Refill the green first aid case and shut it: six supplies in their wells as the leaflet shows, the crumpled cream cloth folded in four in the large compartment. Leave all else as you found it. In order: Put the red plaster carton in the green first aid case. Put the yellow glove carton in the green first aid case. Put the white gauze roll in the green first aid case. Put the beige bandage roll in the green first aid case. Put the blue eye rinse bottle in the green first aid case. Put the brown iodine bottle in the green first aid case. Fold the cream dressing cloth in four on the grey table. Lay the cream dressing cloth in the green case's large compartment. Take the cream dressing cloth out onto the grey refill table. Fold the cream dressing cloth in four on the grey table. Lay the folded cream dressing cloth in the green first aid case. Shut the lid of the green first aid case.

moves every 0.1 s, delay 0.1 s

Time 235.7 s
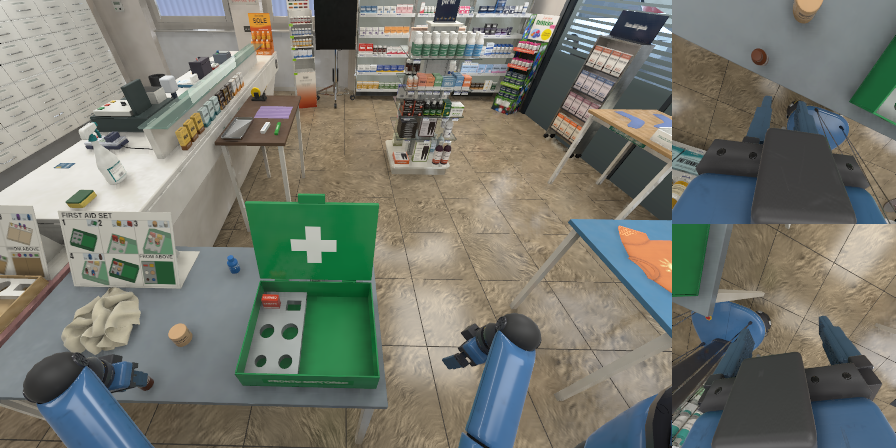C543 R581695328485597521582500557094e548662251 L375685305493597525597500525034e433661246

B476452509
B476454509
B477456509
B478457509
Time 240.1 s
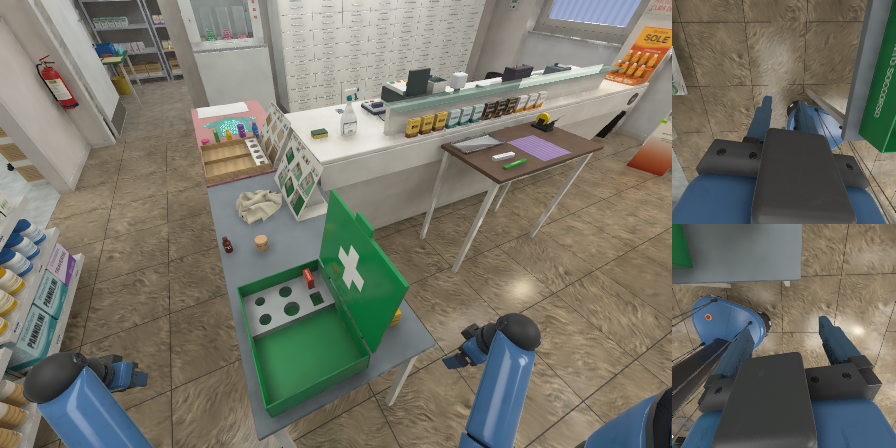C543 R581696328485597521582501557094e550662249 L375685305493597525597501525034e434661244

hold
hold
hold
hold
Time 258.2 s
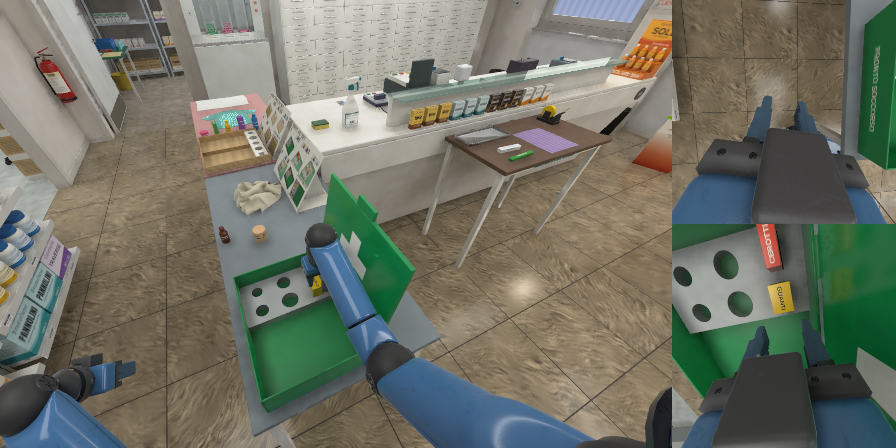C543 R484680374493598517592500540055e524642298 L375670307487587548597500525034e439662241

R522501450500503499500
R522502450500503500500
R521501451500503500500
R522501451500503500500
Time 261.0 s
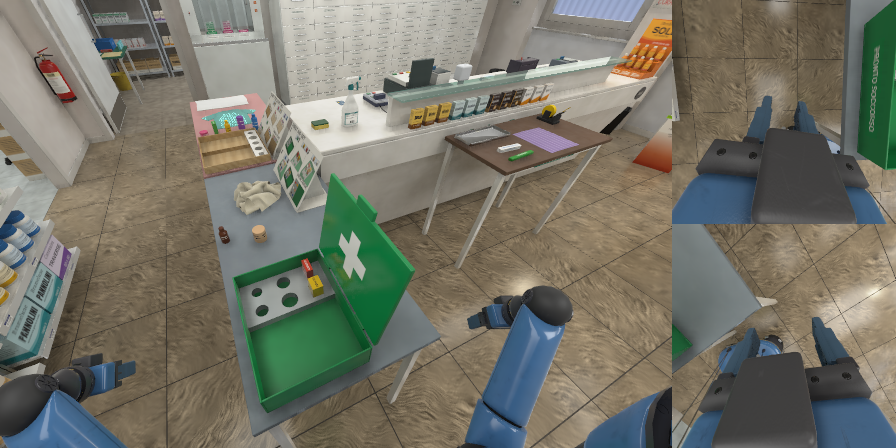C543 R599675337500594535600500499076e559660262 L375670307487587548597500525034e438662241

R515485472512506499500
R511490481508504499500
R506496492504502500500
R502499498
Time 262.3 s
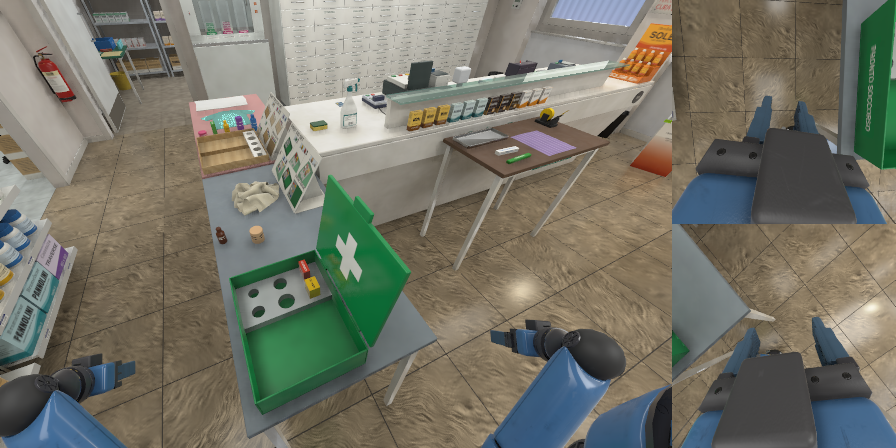C542 R606668327505586550600499491076e556662252 L376671307488587549597499525034e441662242

B505482500
hold
hold
hold
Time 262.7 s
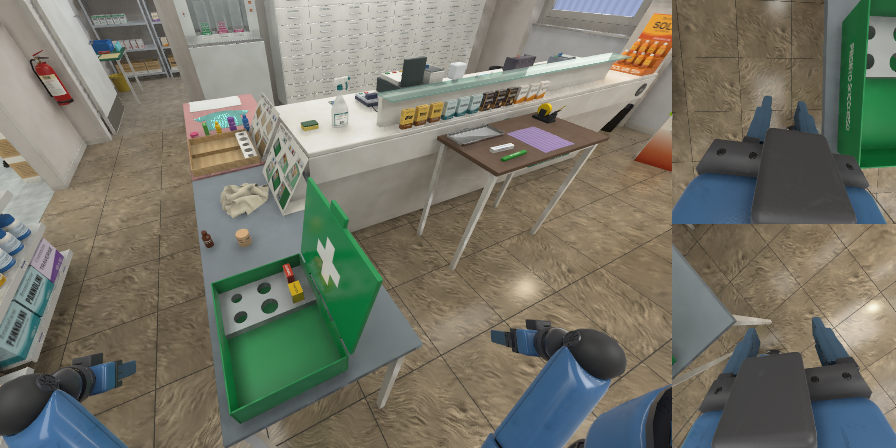C543 R603670326504587549600501491076e550661250 L373669307486587548597501525034e435661240

hold
hold
hold
hold
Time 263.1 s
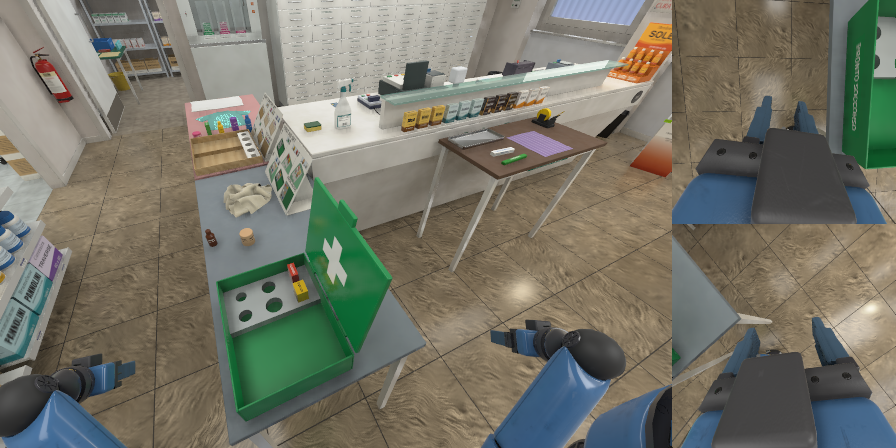C543 R605669327505587550600500491076e554662251 L375670307488587549597500525034e439662242

hold
hold
R489500504500495500500
R482504510500490500500
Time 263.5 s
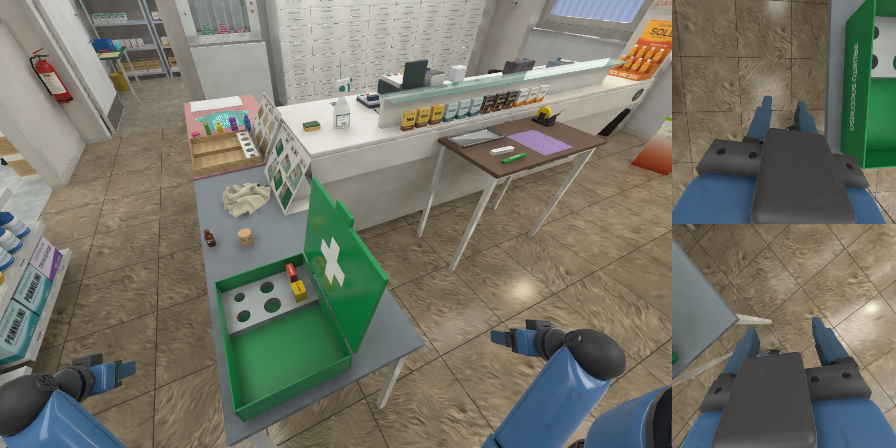C543 R605669327505587550600500491076e554662251 L375670307487587548597500525034e439662242

R475506515500487500500
R468505517500484500500
R464505518500482500500
R463505518500482500500
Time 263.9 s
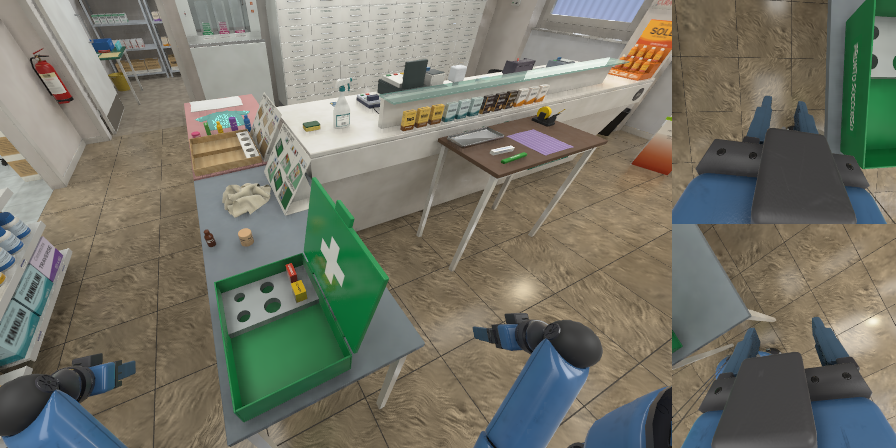C543 R594671332495587550599500510076e552662251 L375670307487587548597500525034e438662241

R464505517500482501500
R465505517500482501500
R465505517501482501500
R465505517501482500500
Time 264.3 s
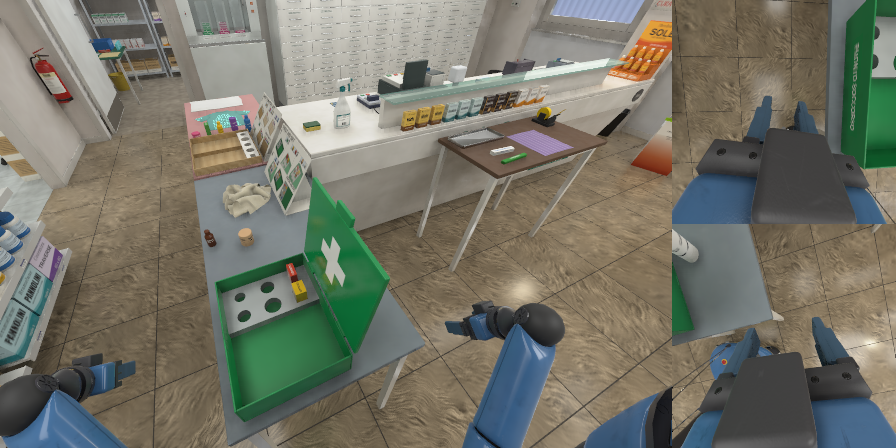C543 R578673340482587546593500537076e553662253 L375670307487587548597500525034e439662241

R465505517500482500500
R465505517500482500500
R465505517500482501500
R465505517500482501500
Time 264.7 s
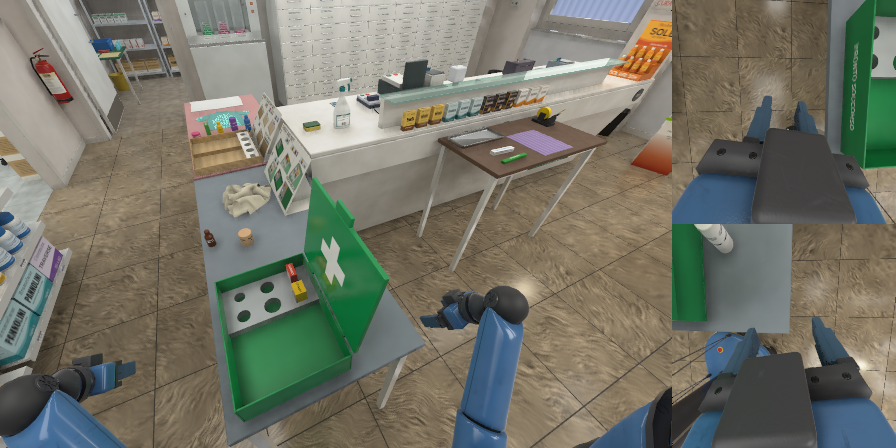C543 R562676348470587539579500561076e554661258 L375670307487587548597500525034e439662241

R465505516500482500500
R466505516501482500500
R466505516501482501500
R466505515500483501500
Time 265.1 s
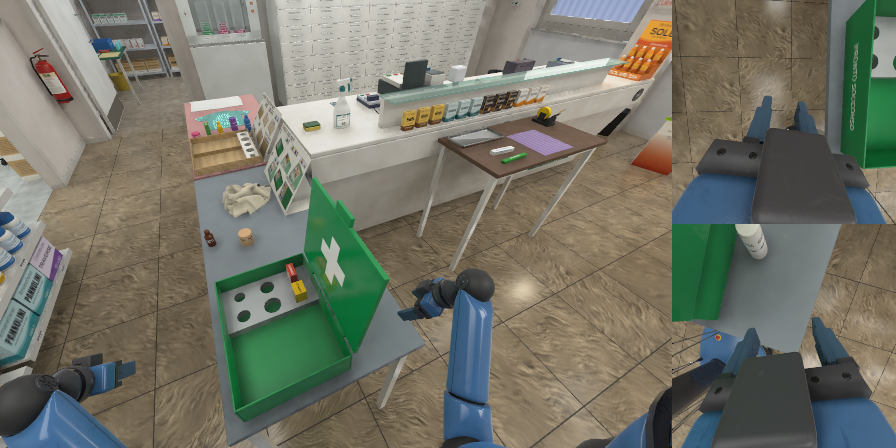C543 R547678355460587530559500580076e554660266 L375670307487587548597500525034e439662241

R466505515500483500500
R466505516500482500500
R466505516500482500500
R467505516500482500500
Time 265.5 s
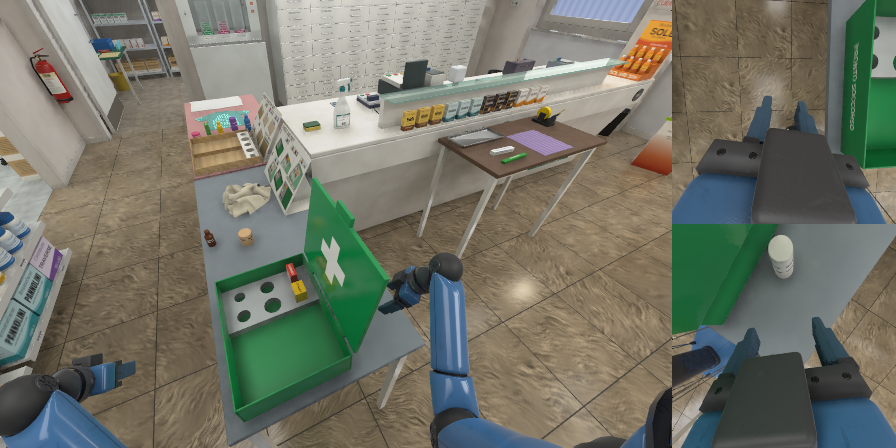C543 R531681362453587517535500593076e552657277 L375670307487587548597500525034e439662241

R467505516501482500500
R467504515501483500500
R467504515500483500500
R467505516500482501500
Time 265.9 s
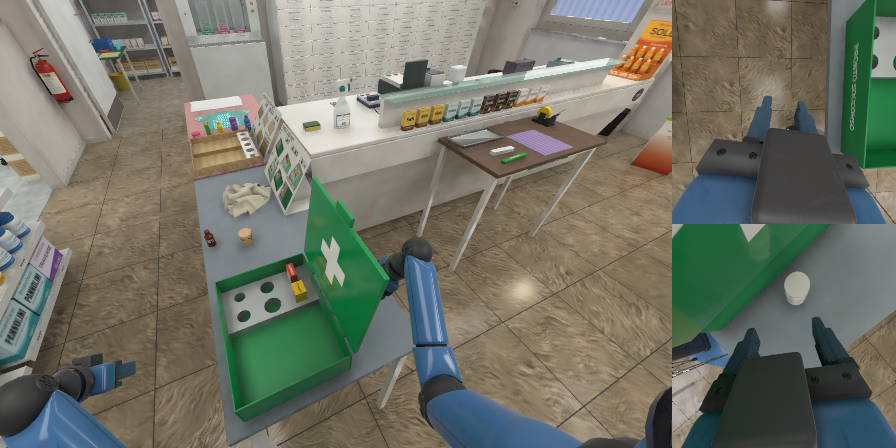C543 R517684369450587504509500600076e548652288 L375670307487587548597500525034e439662241

R468505515500483501500
R470504514500484500500
R477503511501488500500
R484502508501492500500
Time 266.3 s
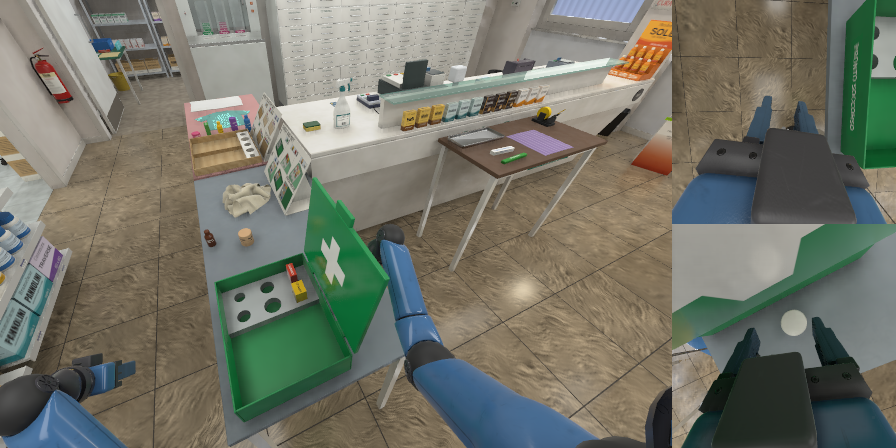C543 R502686375450586490482501598076e542643302 L375670307487587548597500525034e439662241

R492501503500496500500
hold
hold
R501500500501500500500
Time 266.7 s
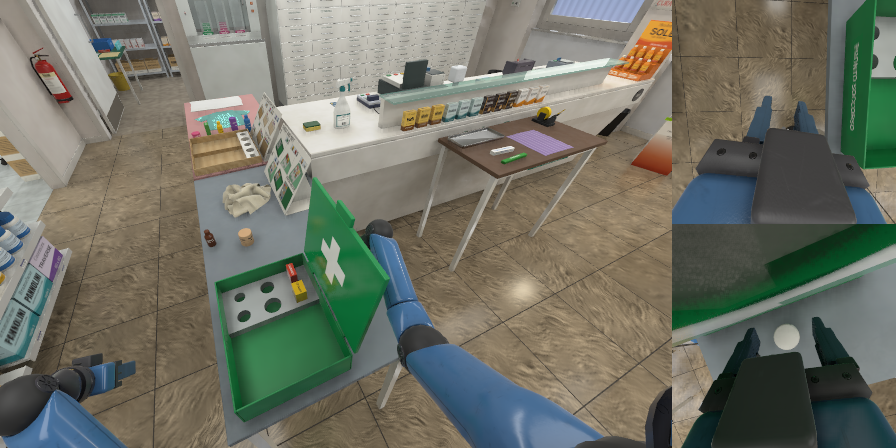C543 R498687377451586487474500597076e540640306 L375670307487587548597500525034e439662241

hold
R500501500
R500510500
R501519500
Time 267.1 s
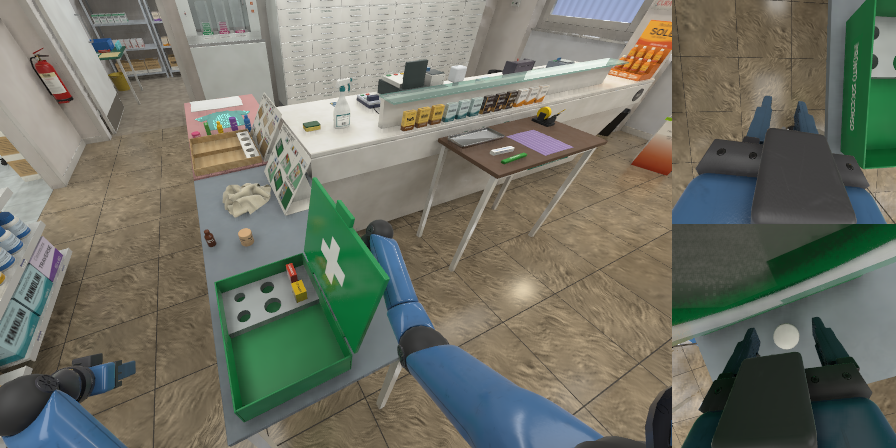C543 R498687377451586488474500597076e540640306 L375670307487587548597500525034e439662241

R503525500
R503527500
R502523499
R502517500
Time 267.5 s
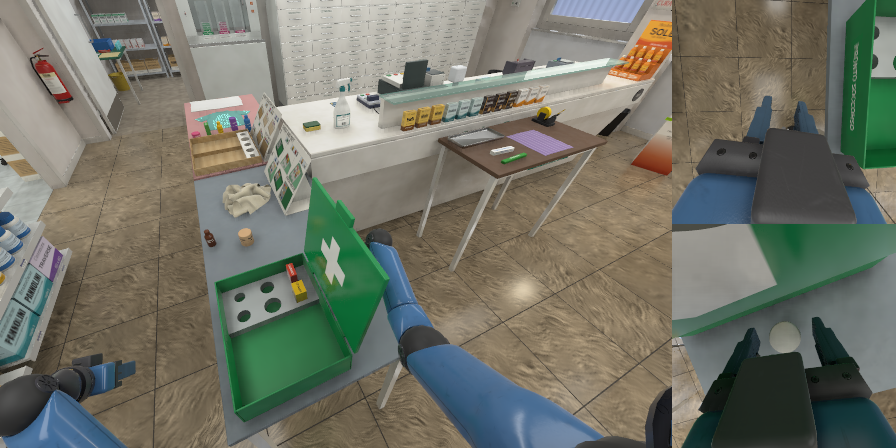C543 R499697377451586487474500597076e540640306 L375670307487587548597500525034e439662241

R501509500
hold
R500500500500500499500
R500500500500500499461
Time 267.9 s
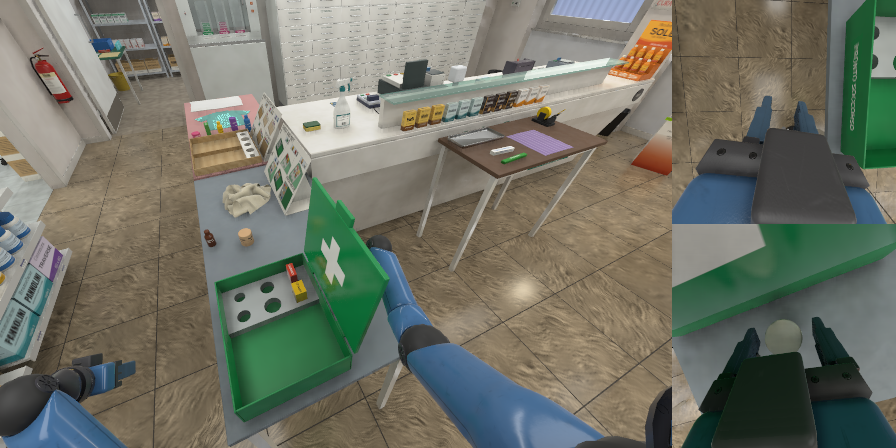C543 R499702377451586487474500597076e540640307 L375670307487587548597500525034e439662241

hold
hold
hold
hold
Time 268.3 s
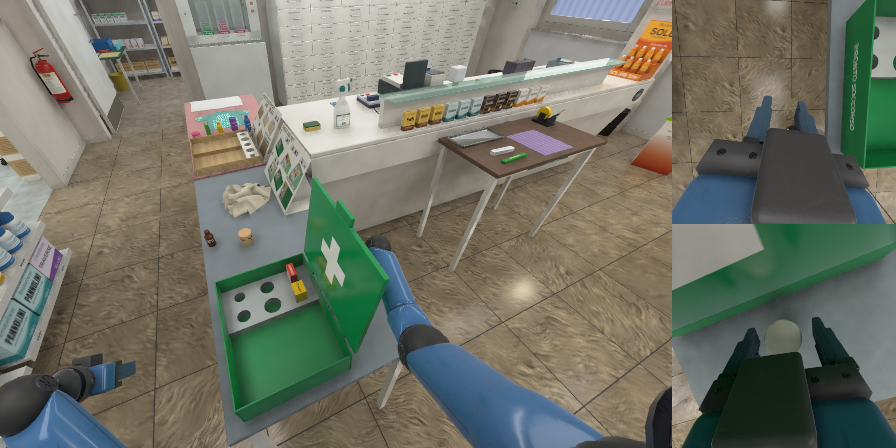C543 R499702377452587487474500597076e540639307 L375670307487587548597500525034e439662241

hold
hold
hold
hold
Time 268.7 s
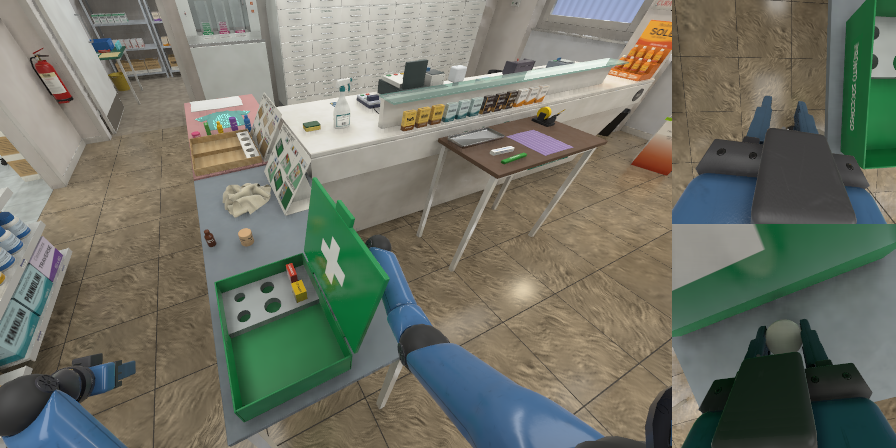C543 R499702377452587487474500597044e540639307 L375670307487587548597500525034e439662241

R500500499500500500491
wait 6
R501500500
hold
R502501500
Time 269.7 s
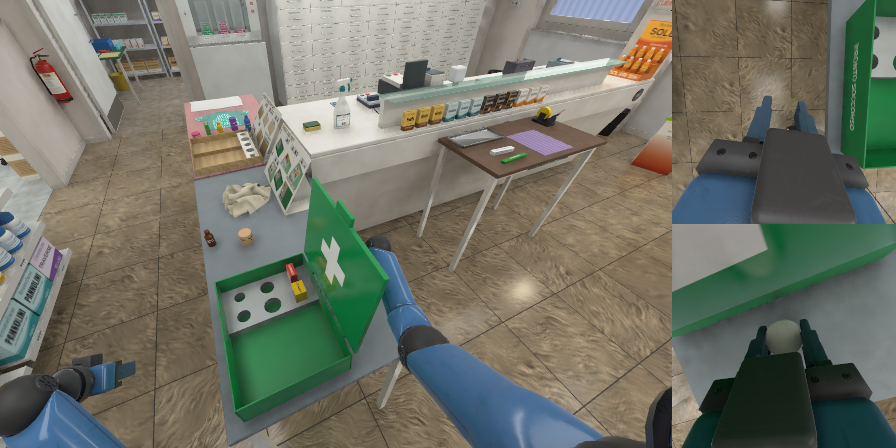C543 R499702377452587488474500597044e540640306 L375670307487587548597500525034e439662241

hold
hold
hold
R500486500
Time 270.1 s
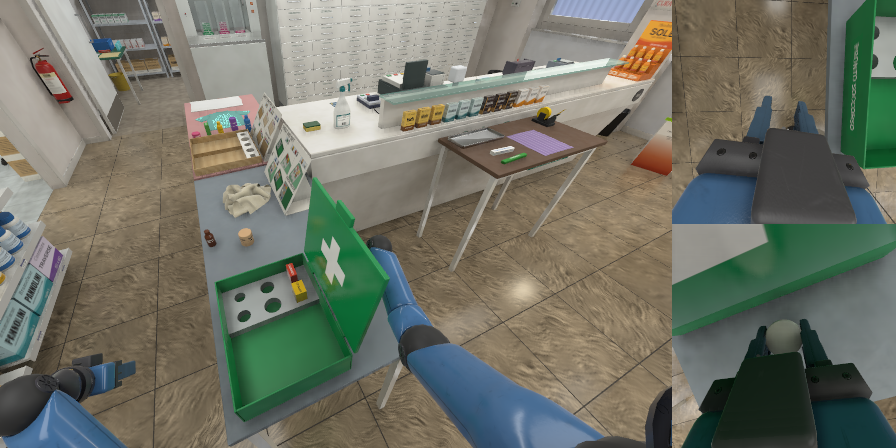C543 R500702377452587488474500597044e541640307 L375670307487587548597500525034e439662241

R501472498
R507465489500503500500
R515468476500506500500
R522480464500509500500
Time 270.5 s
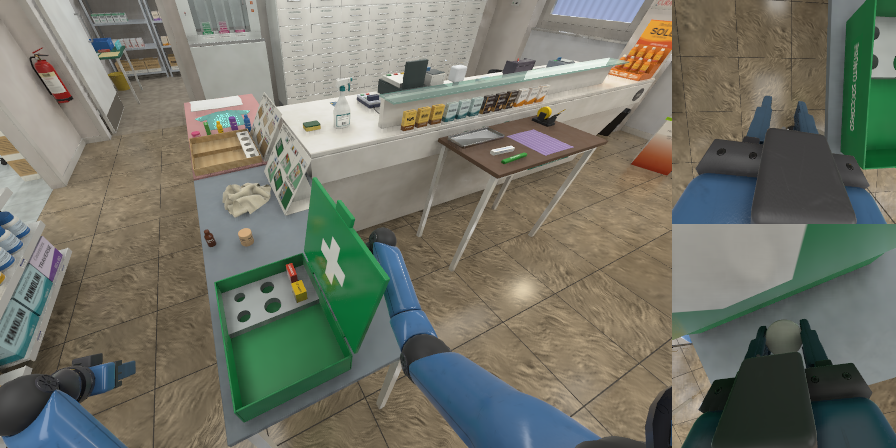C543 R502690374452587490478499598044e542643303 L375670307487587548597500525034e439662241

R526493457499511500500
R528499455499512500500
R528500455499511500500
R528501455499511499500
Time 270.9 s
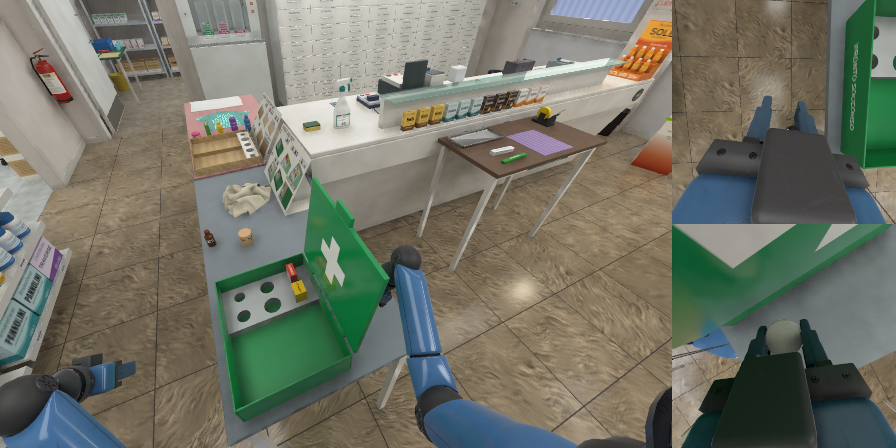C543 R513687356451587498495499600044e547655283 L375670307487587548597500525034e438662241

R527501454499512499500
R525499453499512499500
R522498452500512499500
R510494452500511500500
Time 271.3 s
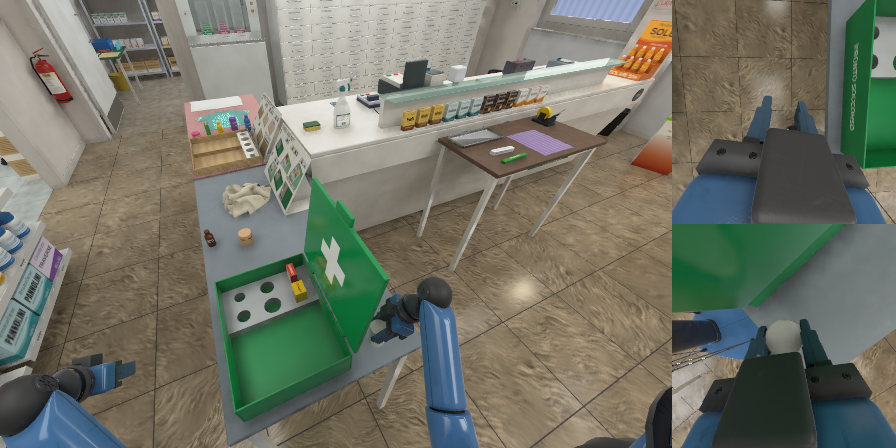C543 R525687336453588506513500599044e550661260 L375670307487587548597500525034e439662241

R496490452499509500500
R479487458499507499500
R466484465500504500500
R458482472
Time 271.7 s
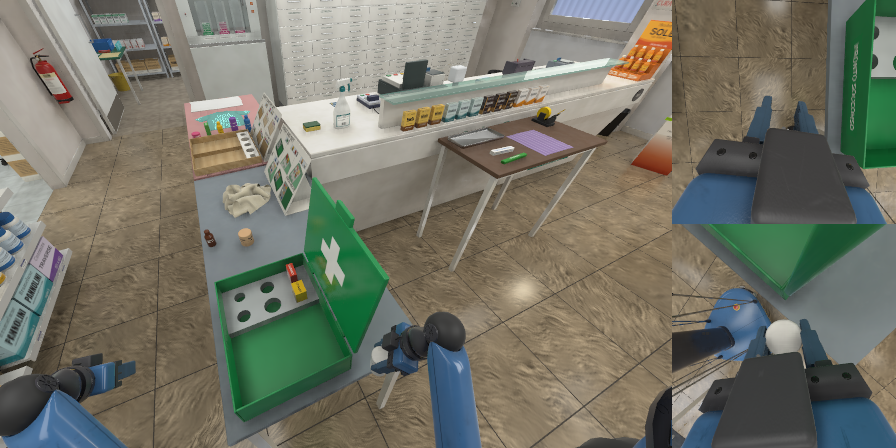C543 R521682317456589512526499597044e550661238 L375670307487587548597500525034e439662242

R455481478
R455479483
R459477488500500502500
R474479500500500503500
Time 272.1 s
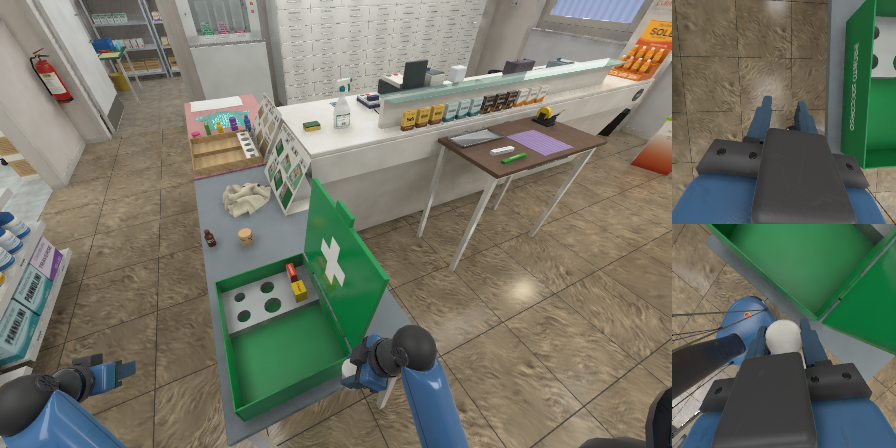C543 R502673308455588513526499597044e555661235 L375670307487587548597500525034e439662241

R490482510500499504500
R498489509
hold
hold
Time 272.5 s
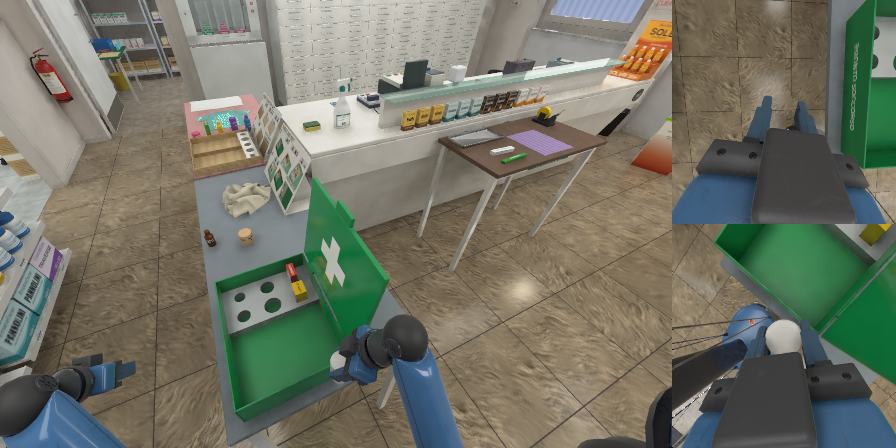C543 R498667310452587513526500597044e553661242 L375670307487587548597500525034e439662241

R500500500
hold
B499502498
B497506496
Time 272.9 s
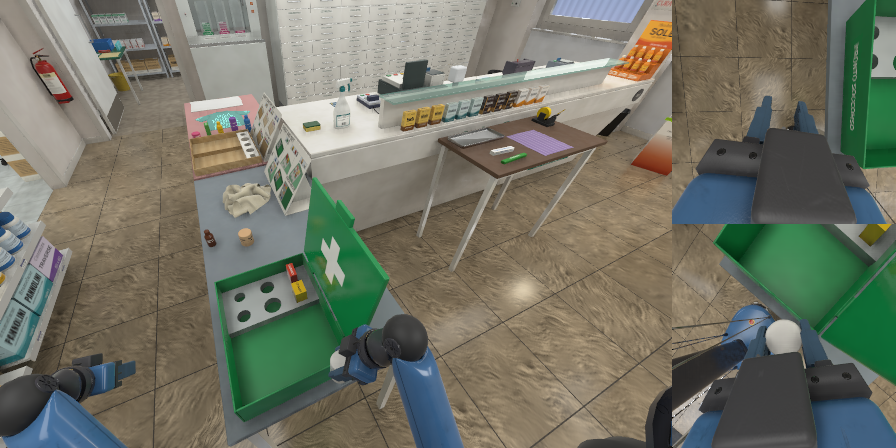C543 R497667310452587513526500597044e552662242 L375670307487587548597500525034e439662241

B494511493
B491516490
B488521488
B486525486
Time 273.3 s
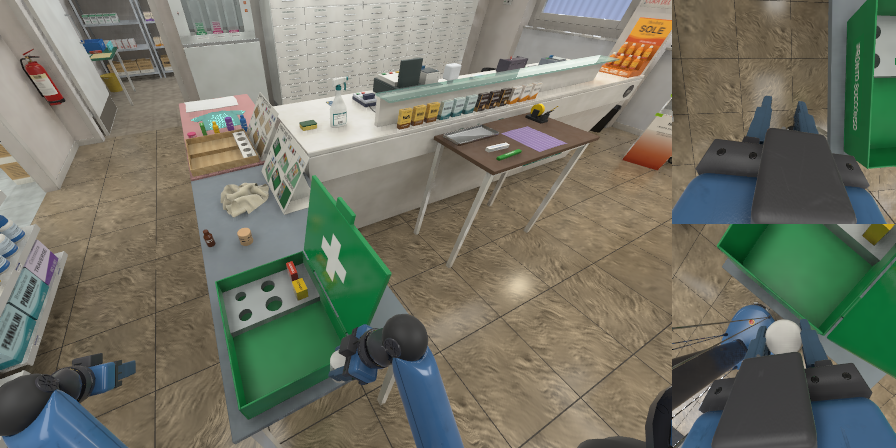C543 R497667310452587513526500597044e553661243 L375670307487587548597500525034e439662241

B484529483
B483532480
B481535479
B480538478
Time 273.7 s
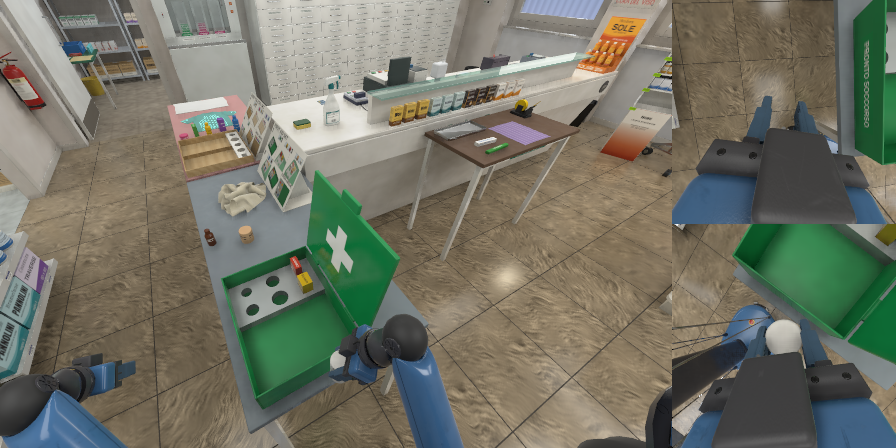C543 R497667310452587513526500597044e554661244 L375670307487587548597500525034e440662242

B479541476
B478543474
B476544474
B476544474
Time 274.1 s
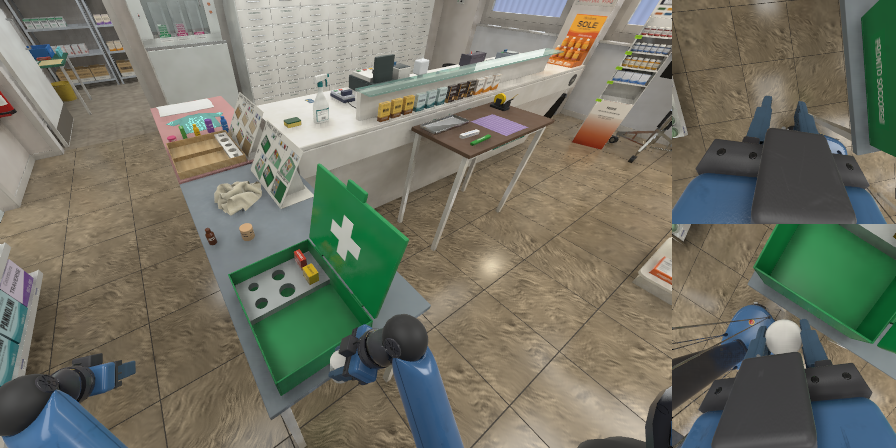C543 R497667310452587513526500597044e554661244 L375670307487587548597500525034e441662242

B477544474
B477544474
B477543474
B478542475
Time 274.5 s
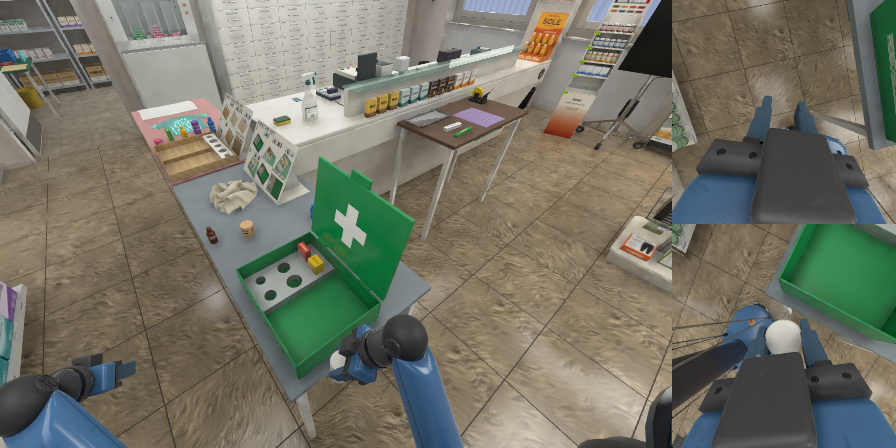C543 R497667310452587513526500597044e554661245 L375670307487587548597500525034e441662242

B479540476
B480537478
B482534479
B483531481
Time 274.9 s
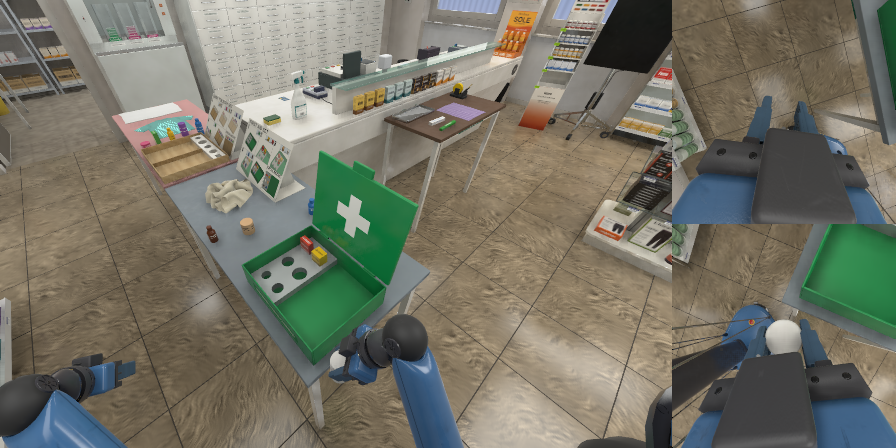C543 R498667310452587513526500597044e554662244 L375670307487587548597500525034e441662242

B485528484
B487523486
B490519488
B492515491
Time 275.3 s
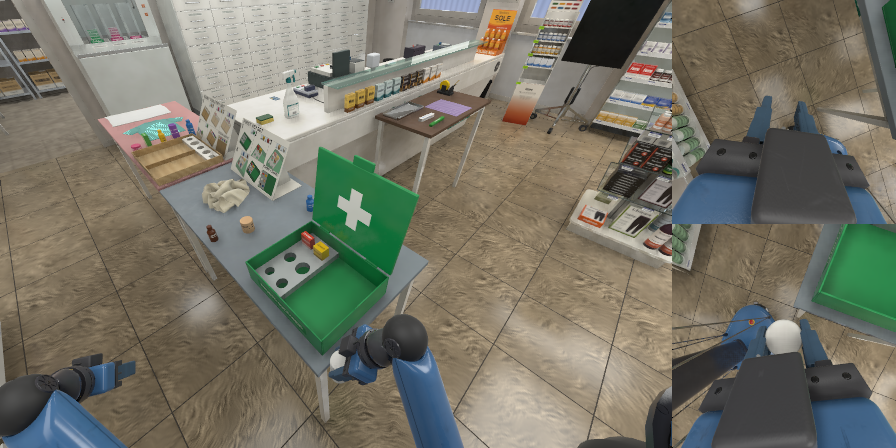C543 R498667310452587513526500597044e554662244 L375670307487587548597500525034e440662242

B494510494
B497505497
B500503499
B502505497
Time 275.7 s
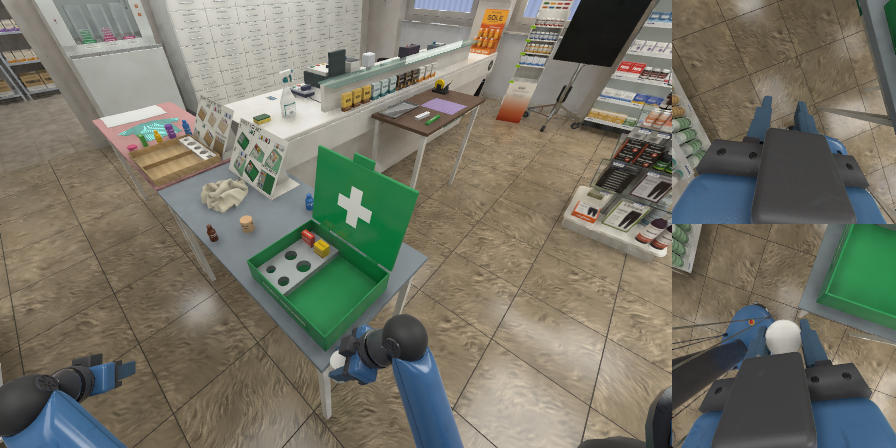C543 R498667310452587513526500597044e553662243 L375670307487587549597500525034e439662242

B504509494
B507515491
B509520488
B512525485
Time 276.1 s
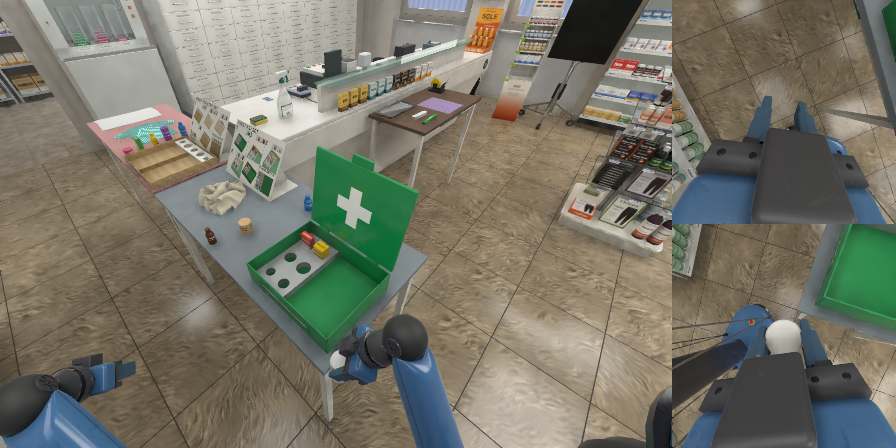C543 R497667310452587513526500597044e552662242 L374669307487586548597500525034e439662241

B514529482
B516534478
B518538476
B520542474
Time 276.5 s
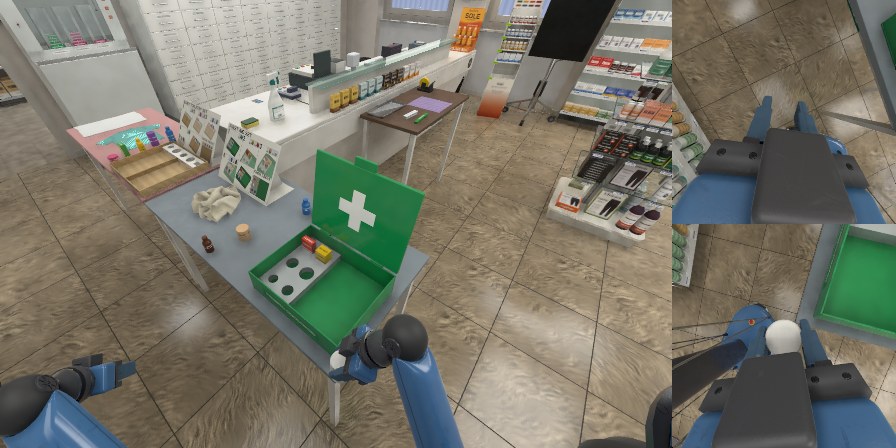C543 R497667310452587513526500597044e554661242 L375670307487587548597500525034e440662240

B522545471
B524549468
B526553467
B527556465
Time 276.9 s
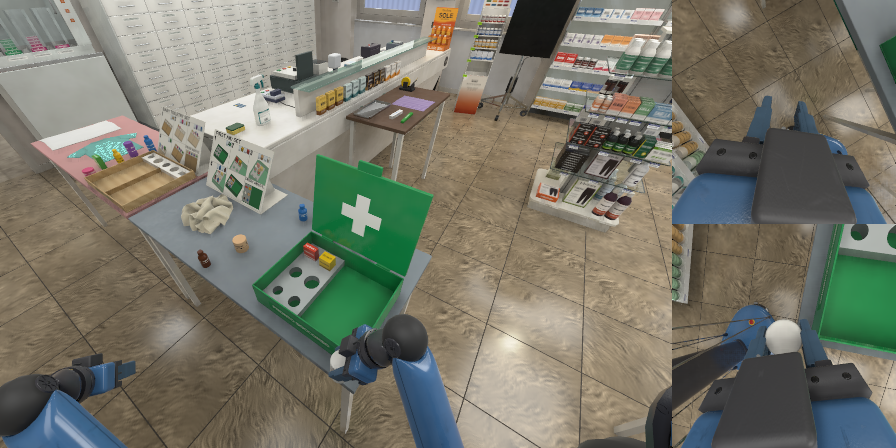C543 R497667310452587513526500597044e555662242 L375670307487587549597500525034e441662240

B528558463
B530560462
B531562461
B532563459
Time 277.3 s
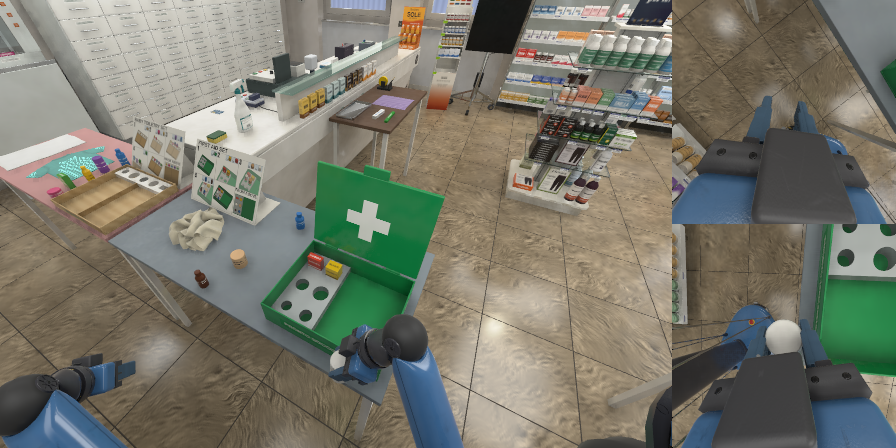C543 R497667310452587513526500597044e556662242 L375670307487587549597500525034e442662240

B532564459
B532565459
B532565458
B533565458
